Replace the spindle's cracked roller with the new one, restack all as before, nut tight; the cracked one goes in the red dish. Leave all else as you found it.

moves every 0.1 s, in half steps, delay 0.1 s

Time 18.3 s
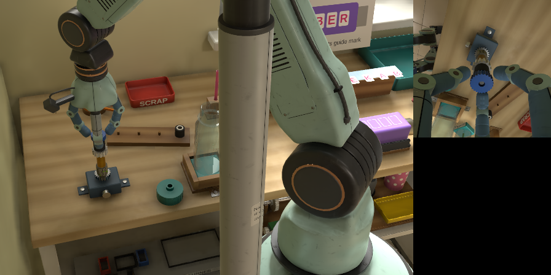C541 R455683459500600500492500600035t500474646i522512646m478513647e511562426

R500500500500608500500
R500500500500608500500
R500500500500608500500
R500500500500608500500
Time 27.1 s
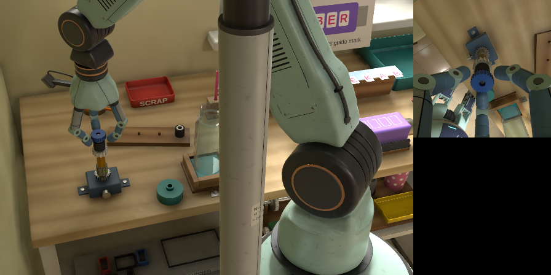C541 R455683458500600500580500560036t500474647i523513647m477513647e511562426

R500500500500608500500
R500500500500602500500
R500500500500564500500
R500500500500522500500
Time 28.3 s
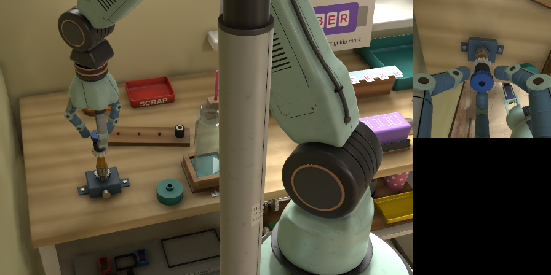C541 R455683458500600500599500485035t500475647i522513647m478513647e511562426

Rt500505500i496498500
Rt500505500i496497500m505497500
Rt500499500i496497500m501500500
R500502500t500501499i499499499m502499499
Rt500505498i495497498m506496497
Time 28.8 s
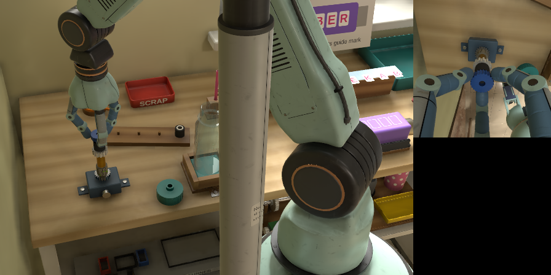C541 R455683458500600500599500485027t500478647i519511647m482511648e511562426

Rt500509497i492495496m510494495
R500500500500488500500t500508498i493496497m509495496
R500500500500466500500t500507497i493496496
R500500500500438500500i492495496
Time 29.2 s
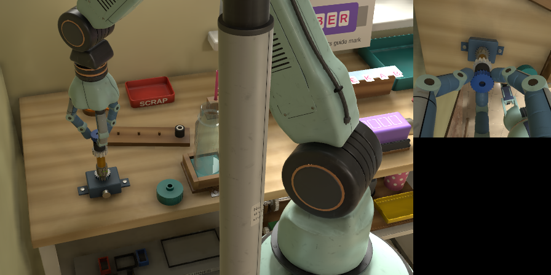C541 R455683458500600500600500497025t500479647i518511646m482510647e511562426

R500500500500414500500m509495496
R500500500500400500500
R500500500500396500500t500508497i491494496m510494495
R500500500500394500500i490493495m512494494
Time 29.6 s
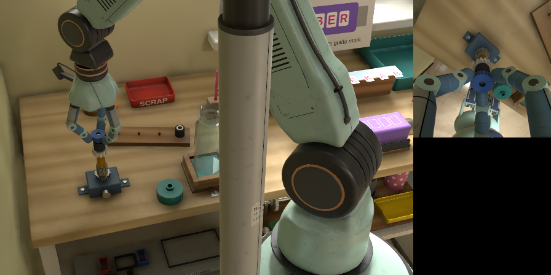C541 R455683458500600500578500562025t500480646i518511646m482510647e511562426

R500500500500396500500
R500498500500396500500
R500498500500396500500t500509497
R500500500500394500500
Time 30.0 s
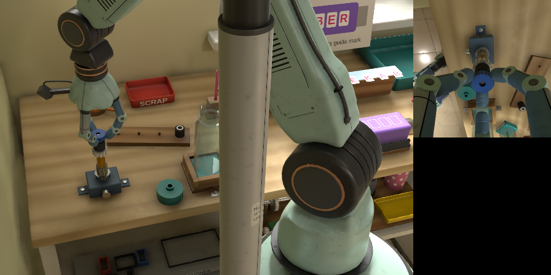C541 R455683459500600500512500599024t500480646i518511646m483510646e511562426

R500500500500394500500
R500500500500396500500
R500500500500396500500
R500498500500394500500
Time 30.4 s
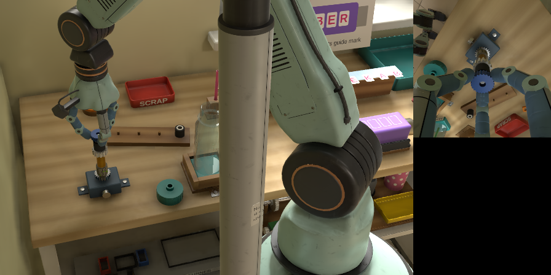C541 R455683459500600500438500578024t500480647i518511646m483510646e511562426

R500498500500396500500
R500500500500396500500
R498500499500396500500
R498498499500396500500
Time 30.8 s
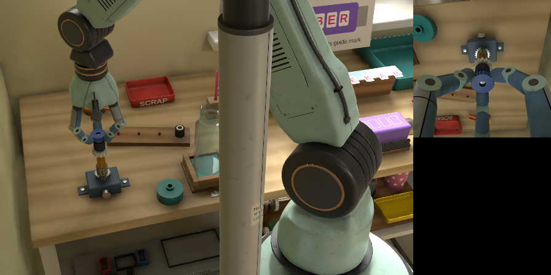C541 R455683459500600500401500511024t500480647i518510646m483510646e511562426

R500500500499394502500
R500500500500396503500
R500498500502396501500m511493495
R501498498500396500500
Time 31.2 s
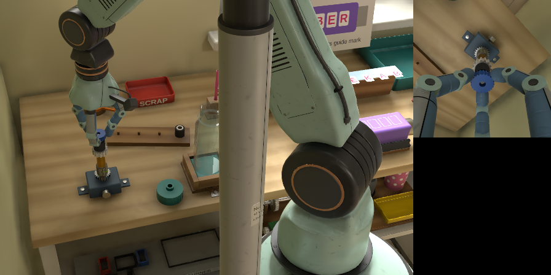C541 R455683459500600500422500438024t500480647i518510646m483510646e511562426

R500500500500394500500
R500500500502394501500
R500498500502394501500
R500500500500396500500
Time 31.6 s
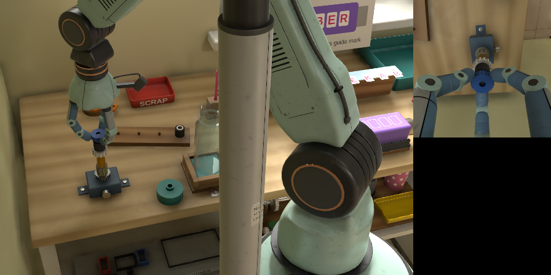C541 R455683459499600500479500402024t500480647i518511646m483510647e511562426

R500500500500396500500
R500498500500396500500
R500500500502396501500
R500500500502418501500
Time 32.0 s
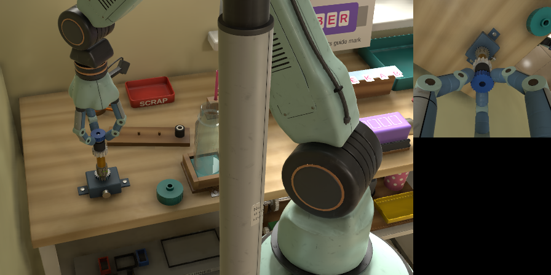C541 R455683459500600500562500422024t500480647i518511646m483510647e511562426

R500498500500460500500
R500500500
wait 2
Rt500504498i495497498m506496498
R500500500500510500500t500501500i499500500m501500500
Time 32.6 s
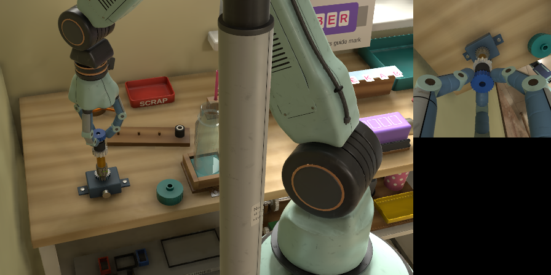C541 R455683459500600499575500434024t500480647i518511646m483510647e511562426

R500500500500548500500t500498500i502501500m498501500
R500500500500588500500t500496500i504502500m496502500
R500502500500604500500t500495500i504503500
R500500500498608499500i503502500m497501500
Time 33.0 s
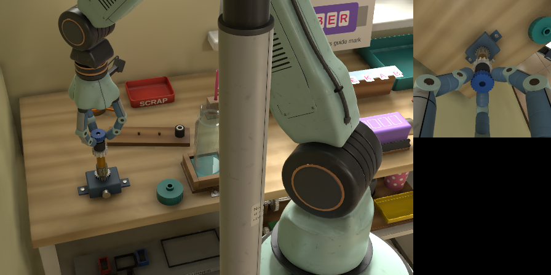C541 R455683459499600500548500412029t500478647i520511646m481511647e511562426

R500500500498608499500i501501500m498501500
R500500500500608500500
R500500500500608500500
R500500500498606499500
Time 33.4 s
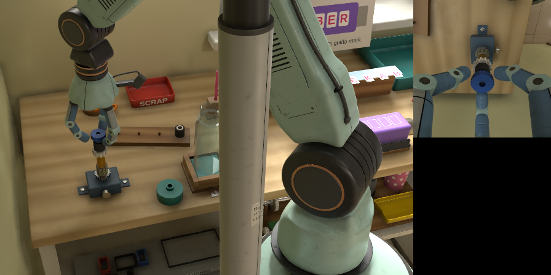C541 R455683459499600500459500409036t500474647i522513646m478513647e511562426

R500500500498608499500
R500500500500608500500
R500500500500608500500
R500500500500608500500
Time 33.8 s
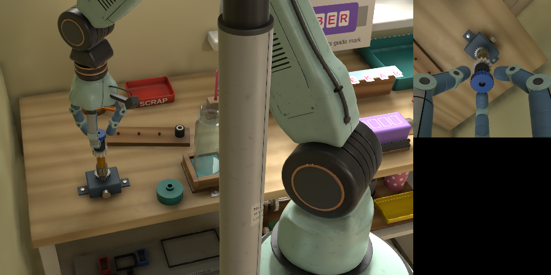C541 R455683459500600500406500466036t500474647i522513646m478513647e511562426

R500500500500610500500
R500500500498610499500
R500500500497608500500
R500500500500608500500
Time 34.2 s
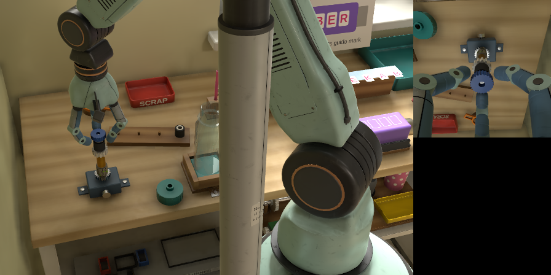C541 R455683459500600500411500545036t500474647i522513646m478513647e511562426

R500500500500608500500
R500500500500610500500
R502500501500608500500
R500500500500606500500
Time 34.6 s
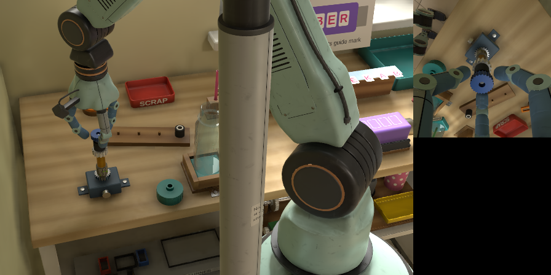C541 R455683459500600500462500593036t500474647i522513646m478513647e511562426

R500500500500608500500
R500500500500608500500
R500500500500608500500
R500500500500608500500
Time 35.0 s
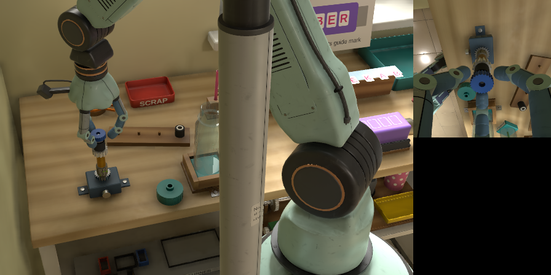C541 R455683459500600500541500591036t500474647i522513646m478513647e511562426

R500500500500608500500
R500500500500608500500
R500500500500608500500
R500500500500600500500
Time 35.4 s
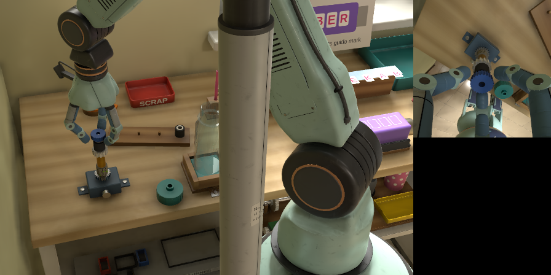C541 R455683459500600500594500533036t500474647i522513646m478513647e511562426

R500500500500562500500
R500500500500524500500
hold
hold
